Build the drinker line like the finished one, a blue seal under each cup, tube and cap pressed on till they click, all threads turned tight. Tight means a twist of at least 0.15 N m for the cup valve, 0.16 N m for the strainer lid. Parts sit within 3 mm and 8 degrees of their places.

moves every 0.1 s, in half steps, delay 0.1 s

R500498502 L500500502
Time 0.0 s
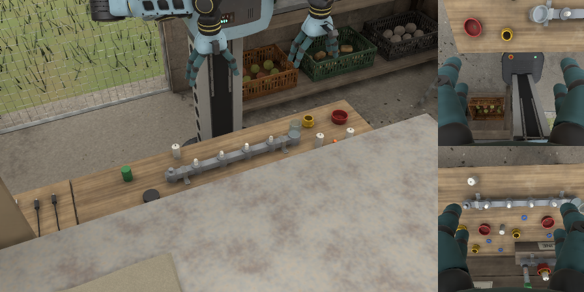C546 R487677491500600500594500535112t519434631i519566631m481566631r481434631e417636518 L563682518500600500406500465112t519566631i519434631m481434631r481566631e610639577

B503499500
B510495500
B520490501
B530485502
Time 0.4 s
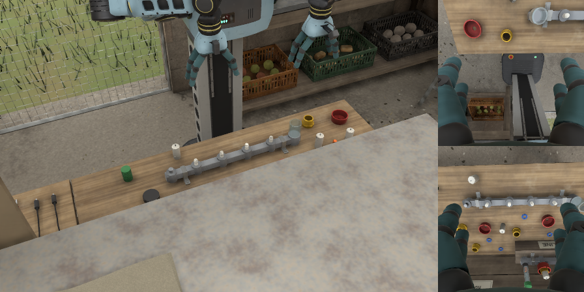C546 R487676488500600500594500535112t519434631i519566631m481566631r481434631e417636513 L563682514500600500406500465112t519566631i519434631m481434631r481566631e609639573

B539481502
B546478502
B550476502
B552475502
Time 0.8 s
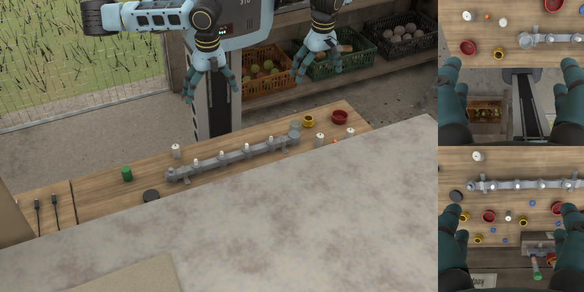C546 R486677465500600500593500536112t519434631i519566631m481566631r481434631e415636491 L562682492500600500407500464112t519566631i519434631m481434631r481566631e607639553

R498498506 B553475503
B551475503
L500498504 B547477502
B540480502
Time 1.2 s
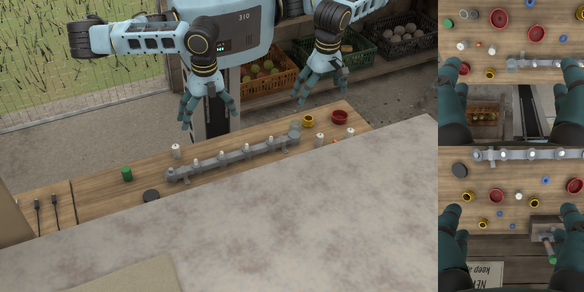C546 R485677441500600500593500536112t519434631i519566631m481566631r481434631e414636467 L560682468500600500407500464112t519566631i519434631m481434631r481566631e606639529

B533484502
B524489501
B514494500
hold
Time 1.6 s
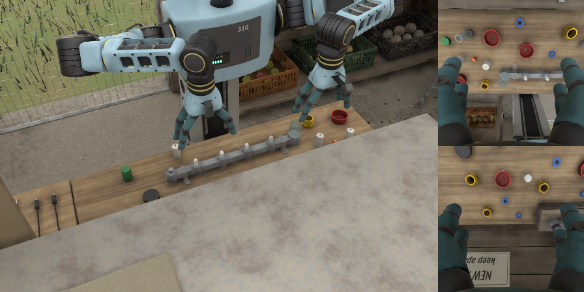C546 R484677429500600501593500537112t519434631i519566631m481566631r481434631e413636455 L559682457500600501407500463112t519566631i519434631m481434631r481566631e605638518

hold
hold
hold
hold
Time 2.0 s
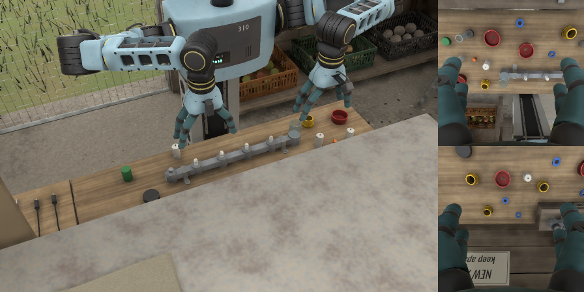C546 R484676430500600500593500537112t519434631i519566631m481566631r481434631e413636455 L559682458500600500407500463112t519566631i519434631m481434631r481566631e605639518

hold
hold
hold
hold
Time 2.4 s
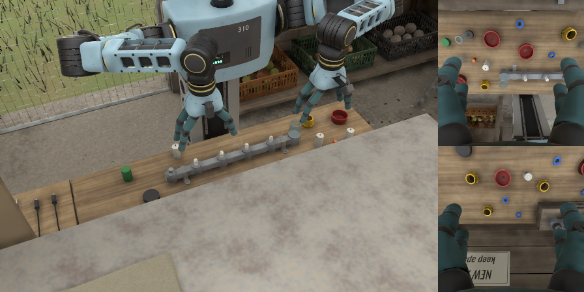C546 R484677429500600500593500537112t519434631i519566631m481566631r481434631e413636454 L559682457500600500407500463112t519566631i519434631m481434631r481566631e605639518

hold
hold
hold
hold
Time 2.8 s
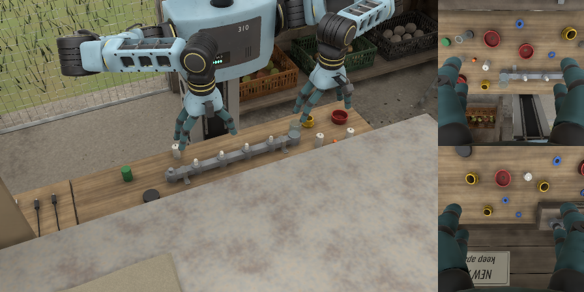C546 R484677429500600500593500537112t519434631i519566631m481566631r481434631e413636454 L559682457500600500407500463112t519566631i519434631m481434631r481566631e605639518

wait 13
R502508498500498500500t500503500i500497500m500497500r500503500 L500504502500488500500t500497500i500504500m500504500r500496500
R506518494498494500500t500512500i500488500m500488500r500512500 L498510500500470500500t500488500i500512500m500512500r500488500
R512538484498490500500 L498522496498442500500t500488500i500512500m500512500r500488500
R516554476500486500500t500511500i500489500m500489500r500511500 L496534494498418500500t500489500i500511500m500511500r500489500
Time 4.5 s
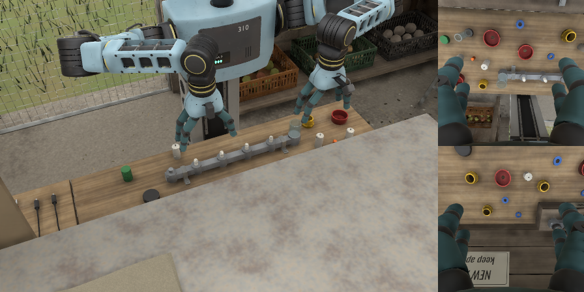C546 R485679429500600500592500538101t519442632i519559632m481559632r481441632e414637454 L559683457500600500411500454101t519558631i519441632m481441632r481559631e605639518

R519566470500482500500t500511499i500490499m500490499r500510499 L494542494500400500500t500489500i500511500m500511500r500489500
R521572468500480500500t500511497i500489499m500489499r500511499 L494546494500392500500t500489496i500511498m500511498r500489498
R521574468498478500500t500511490i500489493m500489493r500511493 L494548494500388500500t500489491i500511493m500511493r500489493e494498492
R521574468498478500500t500517482i500487486m500487486r500513486 L494550492500386500500t500484483i500513486m500513486r500487486e494498492
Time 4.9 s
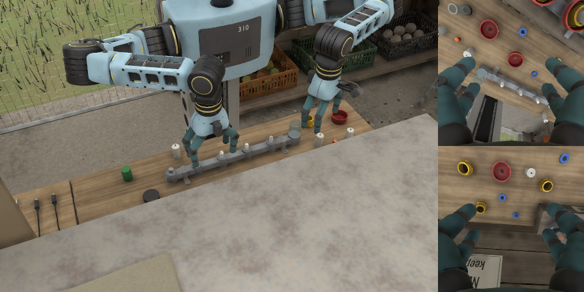C546 R488690423499600501588500548074t519456629i519546631m481546631r481454631e418641450 L558690455500600500452500412073t519544629i519454631m481454631r481546631e604639516

R521574468498480498500t500515484i500484483m500484483r500516483 L494552494500386500500t500485484i500516483m500516483r500484483e494500490
R521574468500480498500t500511489i500487486m500487486r500513486 L496554494498386500500t500489488i500513486m500513486r500487486e494504488
R521576468500480498500t500504496i500490490m500490490r500510490 L496556492498386500500t500496496i500509490m500509490r500491490e494506488
R521574468498480500500t500502498i500496496m500496496r500504496 L494556492498386500500t500498498i500503496m500503496r500497496e492506486
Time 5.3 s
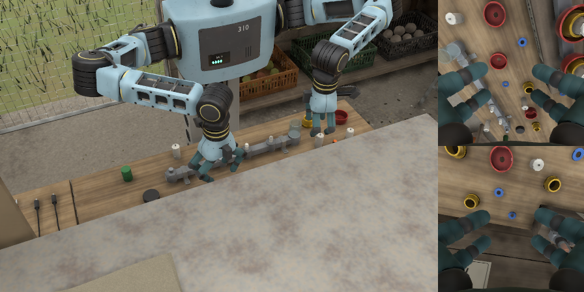C546 R492703417500600501581500559040t519473612i519529614m481529614r481471614e422646447 L558700454500600500518500402040t519527612i519471614m481471614r481529614e603639515

R521574468498480500500t500501498i500498497m500498497r500502497 L494560492500386502500t500499498i500502497m500502497r500498497e492508484
R521574468498478500500t500502499i500498499m500498499r500502499 L494562494500388502500t500498499i500503499m500503499r500497499
R521574466498478498500t500507497i500489495m500489495r500511495 L496568494500388500500t500492496i500512495m500512495r500488495
R523574466498480498500t500502499i500497499m500497499r500503499 L496574494500388500500t500497498i500504498m500504498r500495498
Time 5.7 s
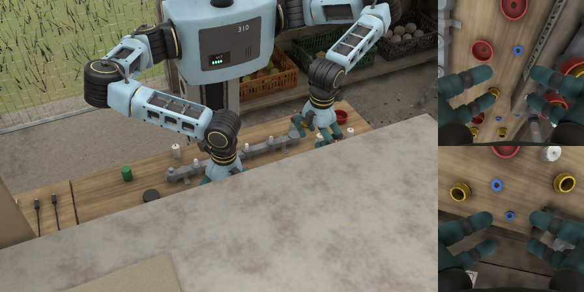C546 R496717411499600501573500568034t519475610i519525610m481525610r481475610e429651444 L557711452500600500576500435034t519525610i519475610m481475610r481525610e602641512

R521574468498480498500t500498500i500502500m500502500r500498500 L494582492500392500500t500502500i500498500m500498500r500502500
R519570470498482500500 L494586494498398500500
R518562474498484500500 L496586496498416500500
R516552478498486500500 L498580498498436500500
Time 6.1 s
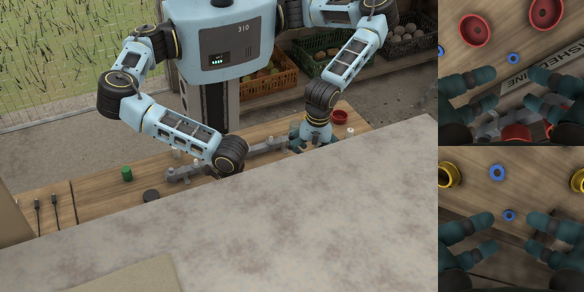C546 R499730405499600501564500577033t519475609i519524610m481524610r481476610e435658442 L556725451500600500600500493033t519525609i519476609m481476609r481524609e600645508

R512536486498490498500 L498564500500462500500
R506524492 L498544500498480500500i500499500m500499500r500501500
L498524502
hold
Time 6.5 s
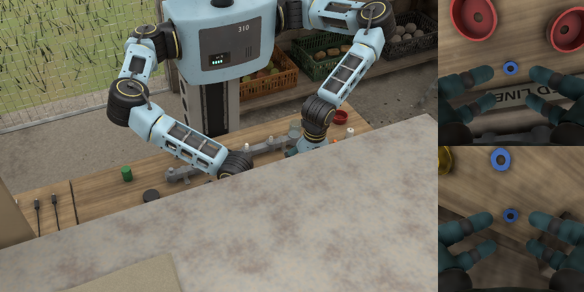C546 R501736402500600500560500580034t519475609i519525610m481525610r481475610e438661441 L556736450500600500599500517034t519525609i519475610m481475610r481525610e599649505

R500500502500498500500
hold
hold
hold
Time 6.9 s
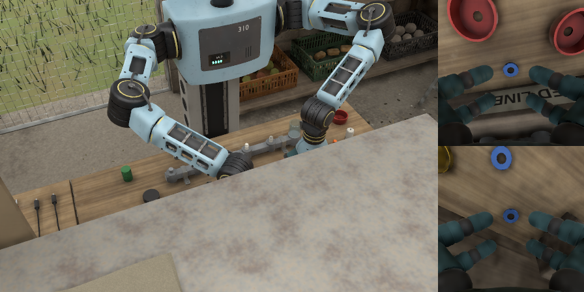C546 R501737402500600500559500581034t519475609i519525610m481525610r481475610e439661441 L556737450500600499599500517034t519525609i519475610m481475610r481525610e599649505

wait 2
R498496504 L500498504
hold
R498496504
L498498502
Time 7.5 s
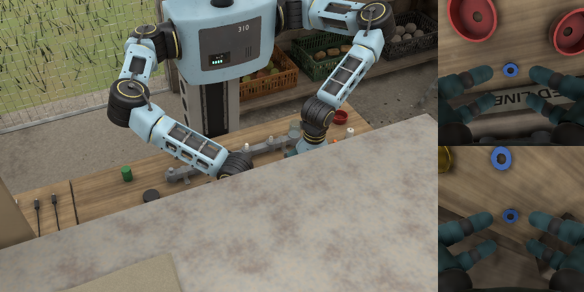C546 R501736402500600500559500581034t519475609i519525610m481525610r481475610e438661441 L556736450500600499599500517034t519525609i519475610m481475610r481525610e599649505

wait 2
L500498502
R500504502 L500504502
R500516502 L500514504
R500534502 L498534504502500500500e492514488
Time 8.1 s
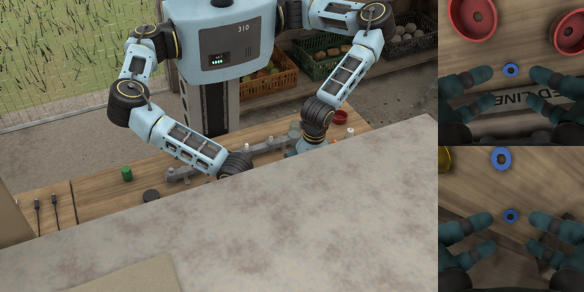C546 R501737402500600500559500581034t519475609i519525610m481525610r481475610e438661441 L555737450500600499599500517034t519525609i519475610m481475610r481525610e599649505

R500556500 L498556504e488524482
R498568500 L498566502
R498568500 L498566502
R500554502498500500500 L500554502
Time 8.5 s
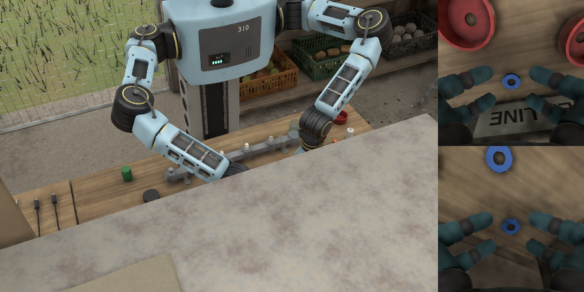C546 R501748402500600500559500580034t519475609i519525610m481525610r481475610e441667441 L555748450500600501599500517034t519525609i519475610m481475610r481525610e597654502

R500538504 L500538504
R500522504 L500522502
hold
hold
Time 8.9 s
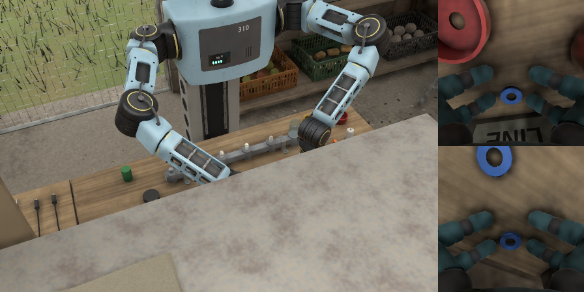C546 R501753402500600500559500580034t519475609i519525610m481525610r481475610e442669441 L555753451500600501599500517034t519525609i519475610m481475610r481525610e596657501

hold
hold
Rt500511499i500489499m500489499r500511499 Lt500489499i500511499m500511499r500489499
Lt500498499i500503499m500503499r500497499
Rt500502500i500498499m500498499r500502499 Lt500497500i500503500m500503500r500497500
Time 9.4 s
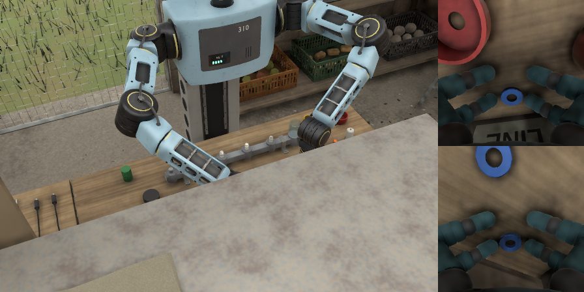C546 R501753402500600500559500580019t519483609i519518609m481518609r481482609e442669441 L555753451500600500599500517023t519519609i519480609m481480609r481520609e596657501

Rt500501499i500497498m500497498r500503498 Lt500495500i500505500m500505500r500495500
Rt500501499i500498498m500497498r500503498 Lt500495500i500505500m500505500r500495500
Rt500504499i500495498m500495498r500505498 Lt500495500i500505500m500505500r500495500
Rt500502499i500497499 Lt500499500i500502499m500502499r500498499
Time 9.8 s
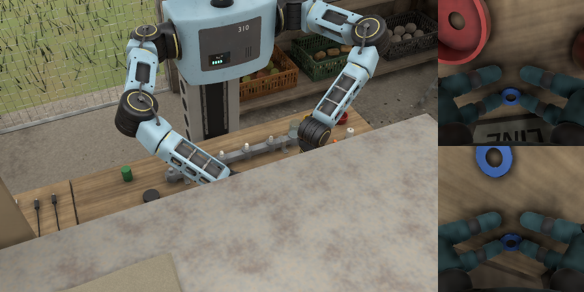C546 R501753402500600500559500580015t519484608i519515607m481516608r481484608e442669441 L555753451500600500599500517016t519516609i519484609m481484609r481516609e596657501

Rt500502499i500497499m500497499r500503499 Lt500497498i500505497m500505497r500495497
Rt500502499i500497499m500495498r500505498 Lt500497498i500505497m500505497r500495497
Rt500503499i500497499 Lt500497498i500505497m500506497r500494497
Ri500497498m500494497r500506497 Lt500498499m500507496r500493496
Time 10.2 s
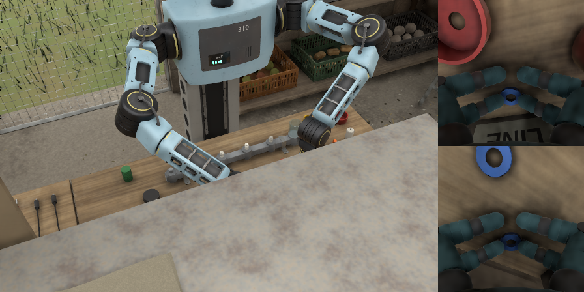C546 R501753402500600500559500580009t519487607i519512606m481516608r481484608e442669441 L555753451500600500599500517008t519512607i519489606m481485609r481516609e596657501

Rt500502499i500497498r500507496 Lt500502502i500497503m500502501r500498501
Ri500498499m500493497
Lt500502502
Rt500497503i500504504m500498501r500502501 Lr500497500
Rm500498501 Lm500503499r500497499
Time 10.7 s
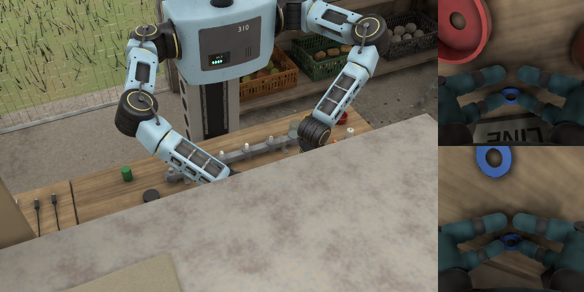C546 R501753402500600500559500580006t519488607i519510606m481515608r481484608e442669441 L555752451500600500599500517012t519514609i519486609m481485610r481515610e596657501

Rr500503501
hold
R500492500m500497500 L500494502r500496499
R500476502r500503500 L500480502m500504498r500496498
R500448514500498500500 L500452504500502500500
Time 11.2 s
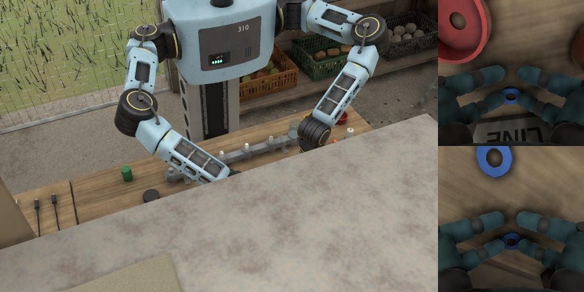C546 R501752402500600500559500580012t519486609i519514609m481515610r481485610e441668441 L555752451500600500599500517012t519514609i519486609m481485610r481515610e596656501

R499420540500496500500r500504499e472450500 L498420508500506500500e508480510
R499414578500490500500m500496498r500504498 L490410524500524500500r500496497e514450526
R502432618500484500500 L481422546500552500500m500505497r500495497e517452530
R505456646502480500500r500504497 L473444564500576502500
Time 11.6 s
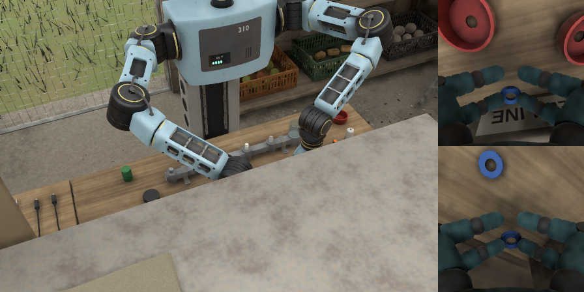C546 R502740410500600499556501583012t519486609i519514609m481515611r481485611e434659442 L554740453500600500600500509012t519514609i519486609m481484610r481515610e599649506

R505474660502480500500m500495497 L467466575500592500500
R505482662502478500500r500505496 L467482577500596500500m500506496r500495496
R505488662502478502500r500505496 L467492579502594500500
R505492650502480502500m500495496r500505496 L469496573502586500500r500494496
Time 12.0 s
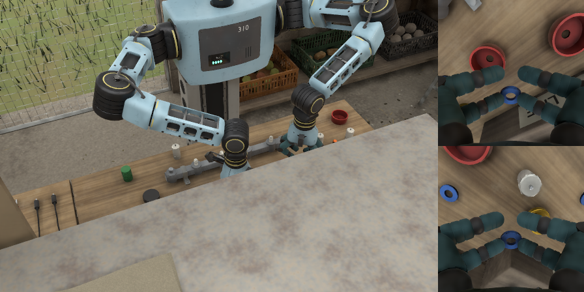C546 R503735436500600498546501589012t519486609i519514609m481515611r481485611e430655443 L549734465500600499590500457012t519514609i519486609m481485610r481515610e602646510

R502496632504482500500r500505496e522488500 L473498562502576500500r500494496
R502498602504486500500m500494495r500505495e524490500 L479500548500558500500m500507496
R501500572502490500500r500506495e518494498 L487500534500540500500m500507495r500494495
R501500544 L492500520502524500500r500493495
